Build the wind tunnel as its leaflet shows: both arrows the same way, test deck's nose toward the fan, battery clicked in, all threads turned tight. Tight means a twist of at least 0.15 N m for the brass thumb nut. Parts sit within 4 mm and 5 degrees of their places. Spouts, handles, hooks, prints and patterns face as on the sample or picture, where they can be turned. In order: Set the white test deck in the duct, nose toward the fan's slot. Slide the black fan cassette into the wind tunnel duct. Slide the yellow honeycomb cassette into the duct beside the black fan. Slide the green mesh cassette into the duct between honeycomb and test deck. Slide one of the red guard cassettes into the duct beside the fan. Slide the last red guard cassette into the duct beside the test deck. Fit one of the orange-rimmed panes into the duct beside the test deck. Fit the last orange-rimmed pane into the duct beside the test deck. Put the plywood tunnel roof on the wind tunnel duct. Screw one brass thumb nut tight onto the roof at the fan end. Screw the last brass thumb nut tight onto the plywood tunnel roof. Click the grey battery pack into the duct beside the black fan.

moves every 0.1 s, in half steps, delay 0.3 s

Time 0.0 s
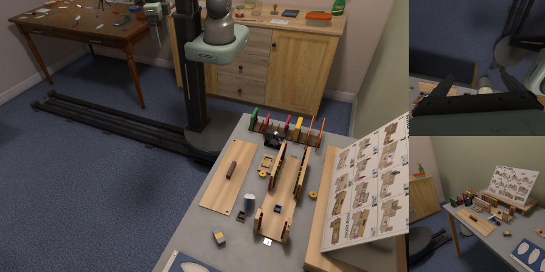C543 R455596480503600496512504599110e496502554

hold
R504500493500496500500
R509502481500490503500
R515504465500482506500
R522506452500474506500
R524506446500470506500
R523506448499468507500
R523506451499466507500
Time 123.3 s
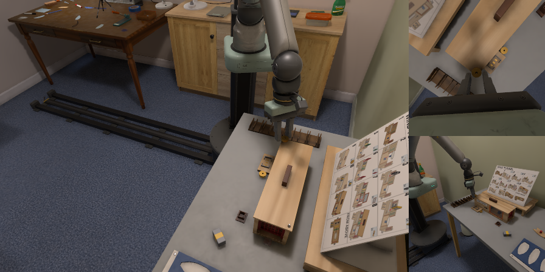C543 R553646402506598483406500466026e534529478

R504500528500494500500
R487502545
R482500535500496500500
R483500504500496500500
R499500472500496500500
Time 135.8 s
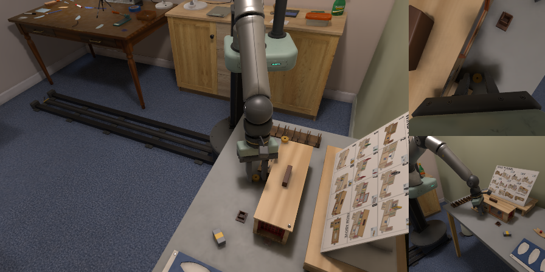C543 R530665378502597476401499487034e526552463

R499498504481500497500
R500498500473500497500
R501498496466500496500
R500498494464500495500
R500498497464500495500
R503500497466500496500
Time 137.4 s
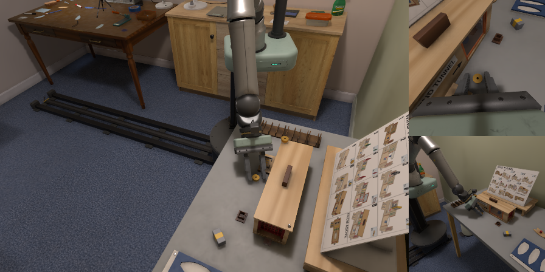C543 R531665377509571430401500488034e521547467

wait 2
R500482500
R501458499
R500432494
R499414489500502500500
R499404480500504500500
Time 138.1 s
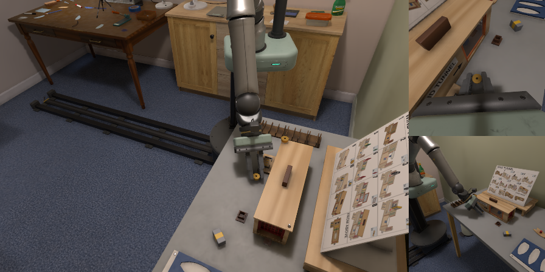C543 R531662377509571430401500488021e520546467

R504406466
R511428440500504500500
R518456417
R525478404500502500500
R522488404
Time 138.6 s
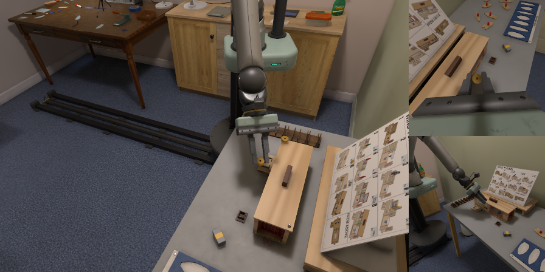C543 R531638370507571430401500490021e522534476

R524496414500490500500
R523500424500478500500
R518500430499472499500
R521498432497468500500
R515498438497470500500
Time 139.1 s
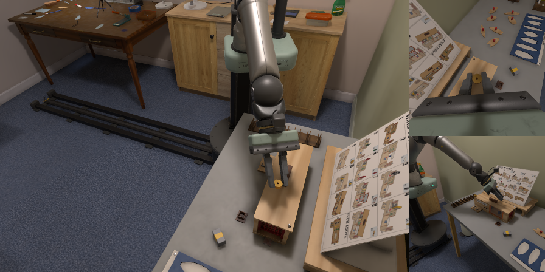C543 R538634345510571431401500486021e526546466

R512500448499478499500
R508500464499488499500
R504498477500494500500
hold
R501500496
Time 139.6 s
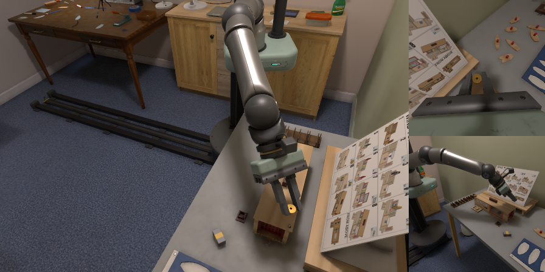C543 R543634329527571435408500462021e520573456

hold
hold
R500500500
hold
hold
R500510500
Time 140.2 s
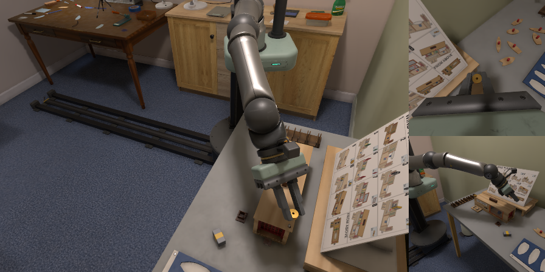C543 R543633327528571436408500460021e524580454

R500522500
R500532500497500500500
R500532500
R499526501
R500518500
R500510500
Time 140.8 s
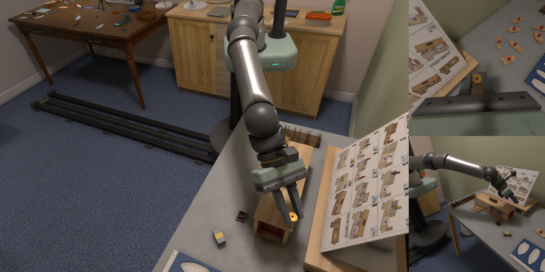C543 R543638327528571435408500460021e523582454

hold
hold
hold
R500500500
R500504500
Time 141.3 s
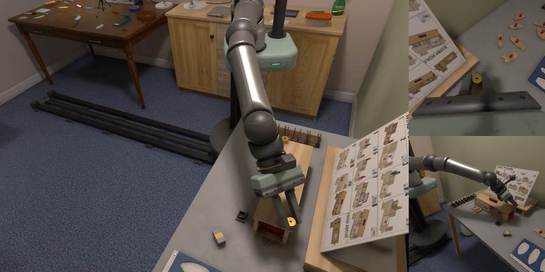C543 R543642327528570435408500460021e523584454

R500508500
R500508500
R500508500
R500506500
R500504500
hold
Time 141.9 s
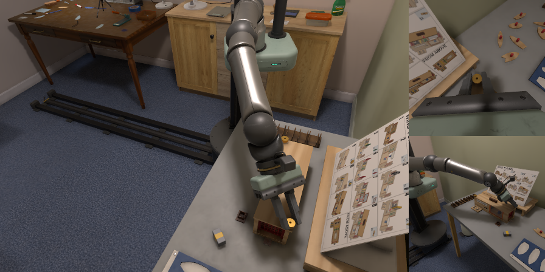C543 R543644327528570435408500460021e523585454

hold
R500504500500514500500
R500504500500530500500
R500504500500536500500
R500504500501536499500
R500504500503536500500
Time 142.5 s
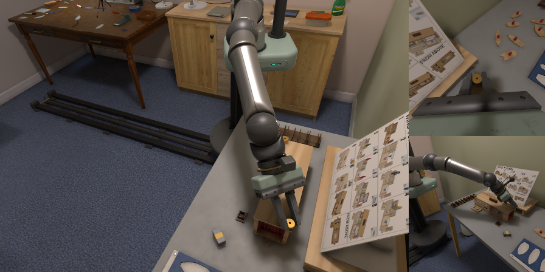C543 R543644327523570433405500468021e523583454

R500504500501534501505
R501502501500522500500
hold
hold
R499500501
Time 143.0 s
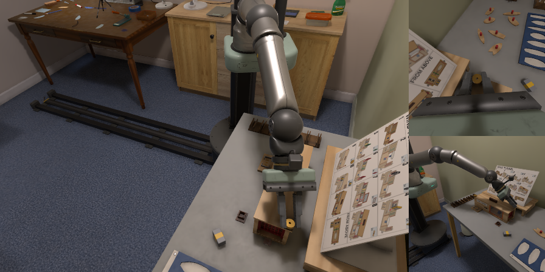C543 R542645327499570429400499500026e537574454

R495500512
R491500519
R492500490500498500500
R499502459
R508506467
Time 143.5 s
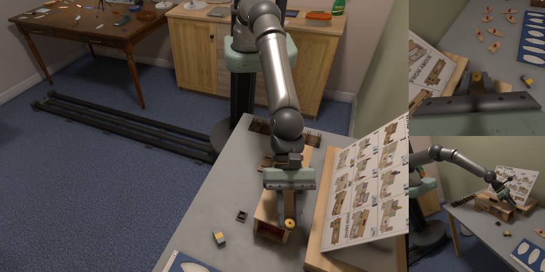C543 R541644329499570429400500501026e538570455

R517504493500498500500
R517498523
R508500545
R496500537500498500500
R488500511
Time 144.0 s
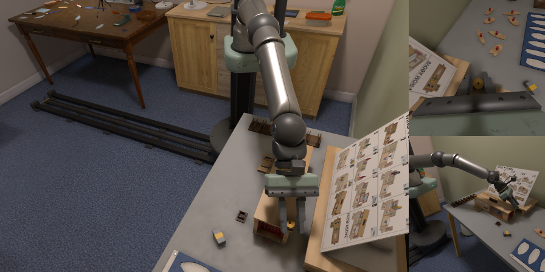C543 R542645324500570429400499500026e539581453

R489500476
R498500455500498500500
R508502467
R517500493
R515498525500498500500
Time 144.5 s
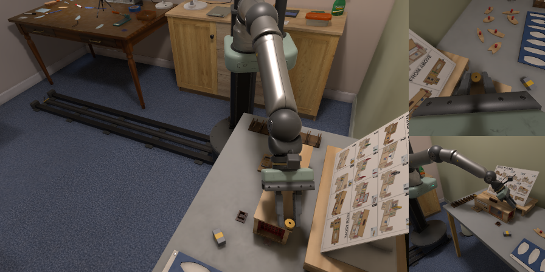C543 R541645326501570429400499499026e537573454

R507500546
R496500540
R488500511
R489500476500498500500
R498500455
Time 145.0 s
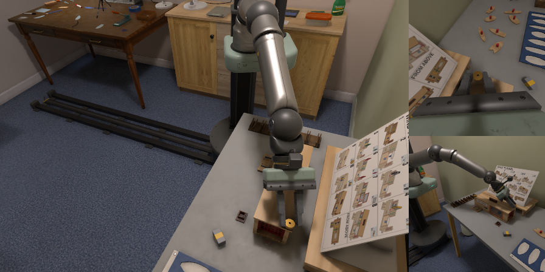C543 R542645329501570429400499498026e537572454

R508502467500498500500
R517500493
R513498525
R505498545499498499500
R493498537
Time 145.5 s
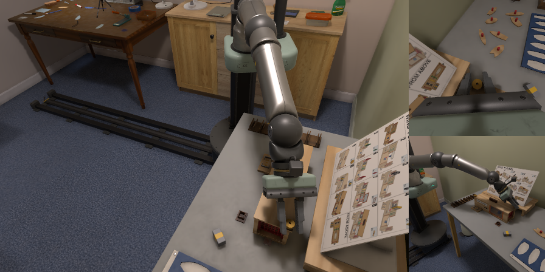C543 R543645323503571429400499496026e537581453

R488498511501498499500
R490502475
R501502455
R510502468500498500500
R515502495
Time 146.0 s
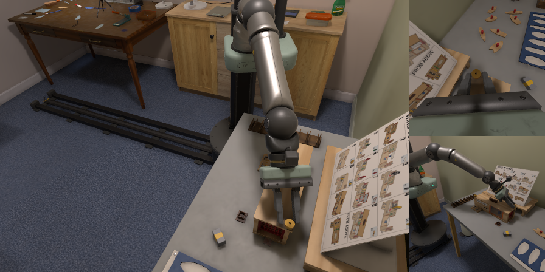C543 R541645327504570429400500494026e534574454

R513498525
R505498545e482418516
R493498537500498500500e475444513
R486500509e482488505
R490500475
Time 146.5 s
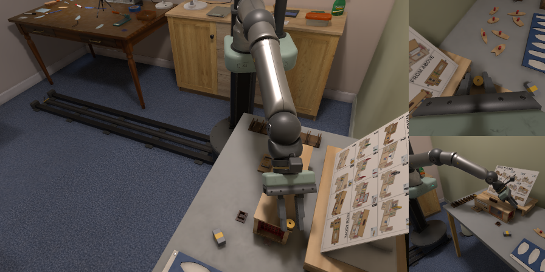C543 R543645328504570429400499494027e534572454

R499500456500498500500
R510502468
R517502493
R514498526500498500500
R502498545
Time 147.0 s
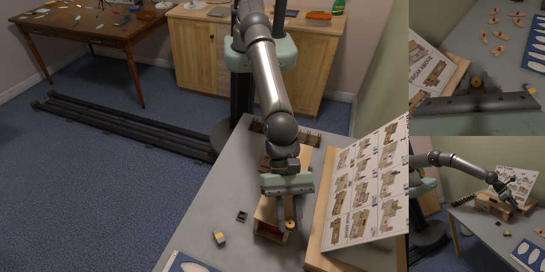C543 R542645324506570429400500492026e533579453

R493498537
R486498509
R490500475500498500500
R502502456
R510502468
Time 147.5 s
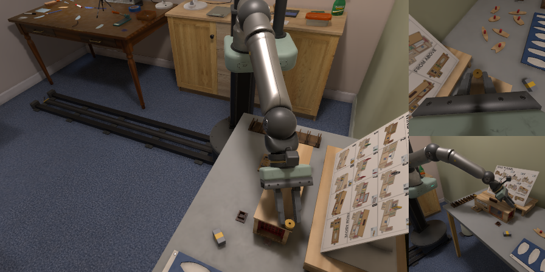C543 R541645330506570429400500491026e531571455

R518502495500498500500
R511498524
R502500545
R492500539
R486500509
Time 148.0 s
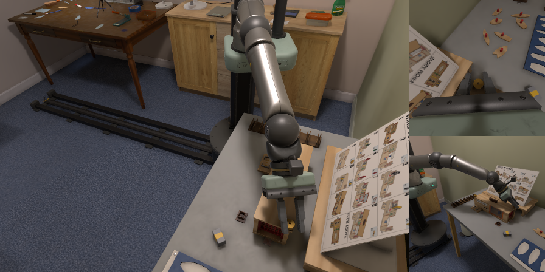C543 R543645325507570429401499489026e532578453

R492500474500498500500
R501500455
R511502470500498500500
R517502496
R513498525500498500500
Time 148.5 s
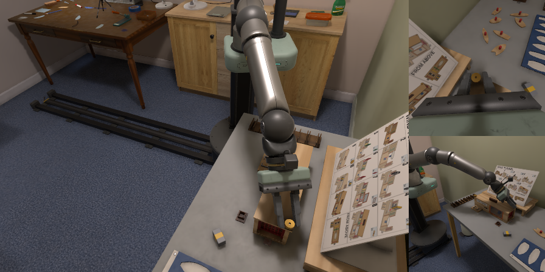C543 R542645326508570429401500488026e530575454

R501498544
R492498536
R486500509
R490502475501498499500
R503500455
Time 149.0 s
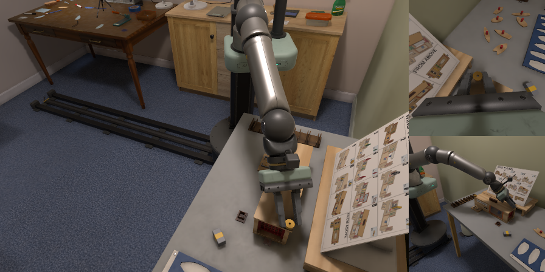C543 R542645330509570429401499487026e529571455

R511502467
R517500496499500501500
R511498526499498501500
R501500547
R501500538
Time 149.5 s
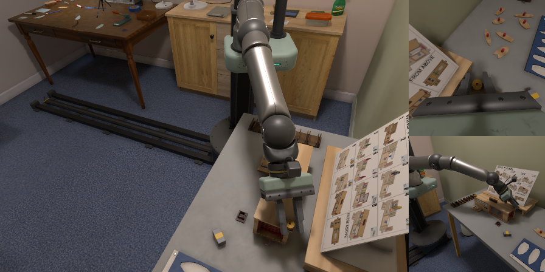C543 R543645323510571430401500486026e531584453

R505500515
hold
R506502503
R504502501
R496502502501498499500
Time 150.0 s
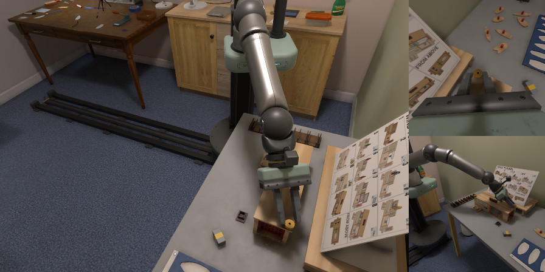C543 R543645330510570429401499486026e528571455

R488502495
R491500471500498500500
R503500455
R513502468
R517500496
R511498526
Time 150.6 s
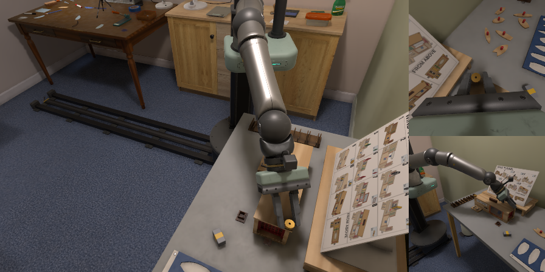C543 R542645326511571430401500484026e528576454

R499500545
R489500539501498499500
R485500511
R492498474
R506500454
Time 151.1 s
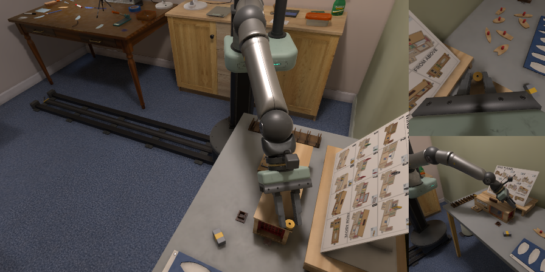C543 R542645329511570430401499484026e528574455

R513504468
R517502496
R510496525
R501498544
R498500526
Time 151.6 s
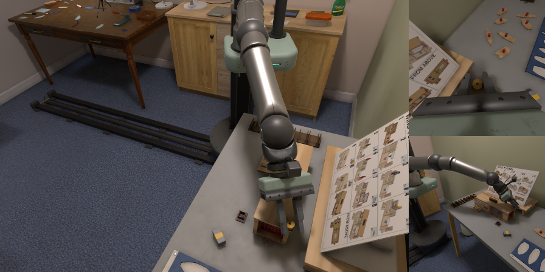C543 R543645324512571430401500483026e531584453

R498500493
R499502486500500500484
hold
hold
hold
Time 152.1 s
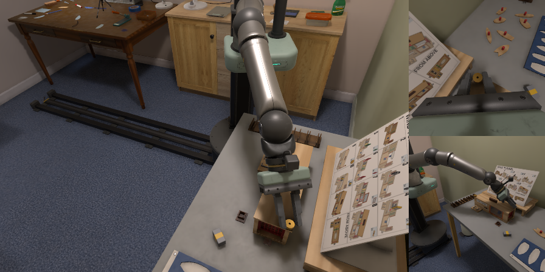C543 R542645327511571430401499483024e528576454

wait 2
R501500499500514500500
R501500499500528500500
R500500500500534500500
R500500500500536500500
R500500500500536500500
R500500500500534500500
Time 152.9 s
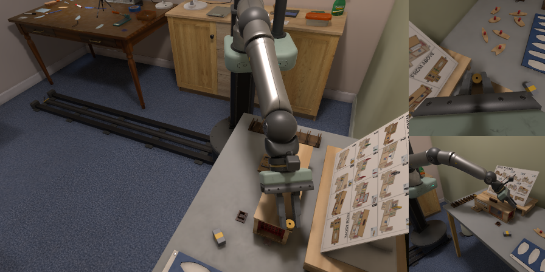C543 R542645327502570429400499497021e537574454

R500500500500534500500
R500500500500534500500
R501500499500522500500
R503500500499510499500
hold
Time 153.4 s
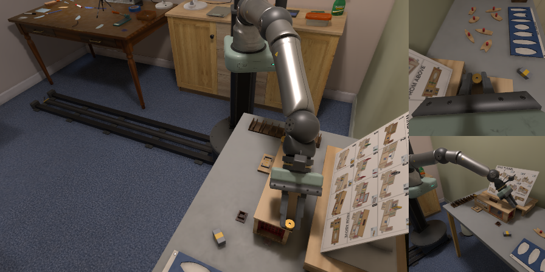C543 R541645327482571431403499525021e549577454

R500500500500500500500
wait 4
R500500500500504500500
R500498500500510500500
R500498500500516500500
R500498500500516500500
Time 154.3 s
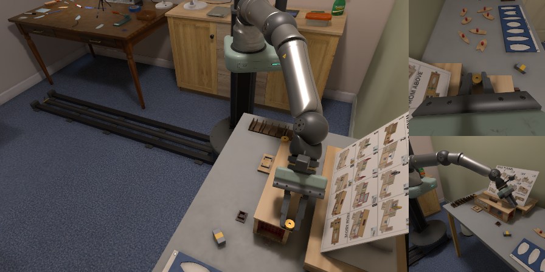C543 R541645327476570433406499533021e551580453

R500498500499512499500
hold
hold
R500498500500504500514
hold
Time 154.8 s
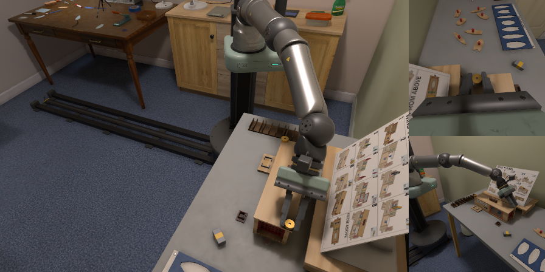C543 R541645327470571436409499541021e553585453

hold
hold
hold
hold
hold
hold
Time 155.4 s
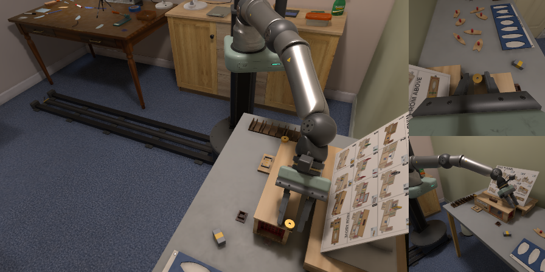C543 R541645327469571436410499543035e553586453

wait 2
R499482501
R494464500500498500517
R471458506500490500500
R443466513500482500500
R423478522500478500500
R413494524501476499500
R409500523501474499500
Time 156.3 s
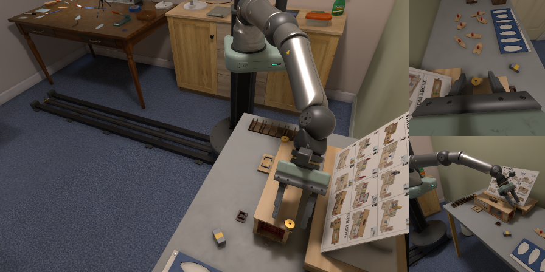C543 R538639327471570435408499540052e552578454

R409502523500472500500
R413510524500468500500
R418522523501468499500
R436546517500468497500
R455566511499470499500
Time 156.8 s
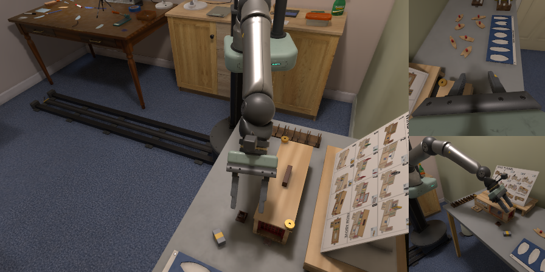C543 R515636334488571430401499517052e528561458

R475566507500478500500
R493554505500488500500
R501538501500494500500
R501524499
R500512500
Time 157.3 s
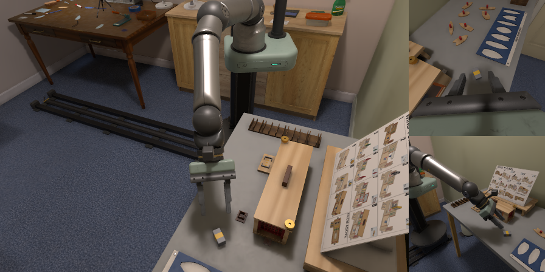C543 R499649338508571430401500489052e500574463

hold
hold
hold
hold
R504514487497500500500
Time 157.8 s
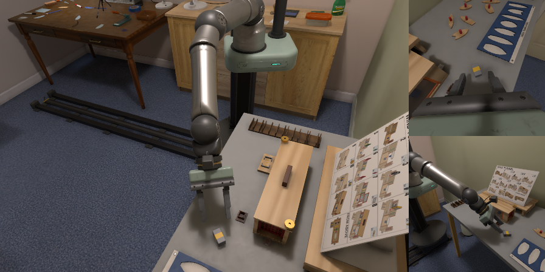C543 R499655338509571430401500487052e499579463

R506528473496500499500
R507536468496500499500
R504530471
R504524477
R503518481
R501508490
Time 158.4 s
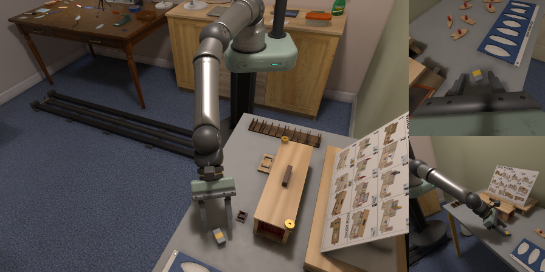C543 R500661333510569428401500487052e501588460

hold
hold
R500500500500500500466
hold
hold
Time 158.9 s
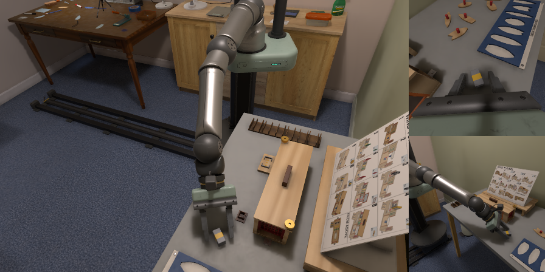C543 R501664330510569428401500487052e507598458

hold
hold
R500500500500500500497
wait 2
R499486504500506500500
R498474509503512500500
R498476514503518500500
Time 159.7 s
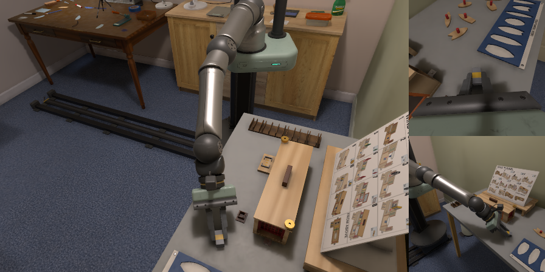C543 R501664330510569428401500487020e507598458

R498488517503522500500
R497492521503528500500
R494496522503532500500
R494496522503534500500
R493496520503534500500
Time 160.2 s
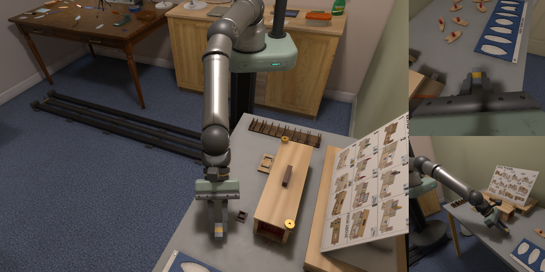C543 R500660333499570429400501502020e508585458

R495496520503534500500
R498500523503534500500
R503500532501532501500
R504504544500530503500
R505506551497530503500
